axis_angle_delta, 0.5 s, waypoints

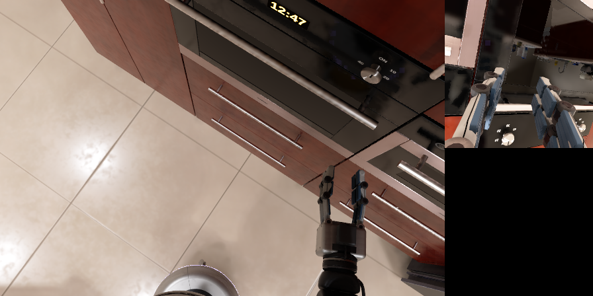R 542 -64 1224, 89 41 -21, -42 91 0, 48. Camera 312 82 2083, 17 11 -98, 56 -83 0

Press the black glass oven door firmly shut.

position: -1.5 0.0 -0.1; rotation: 0.25 0.04 0.97 0.5; gripper: 11.0
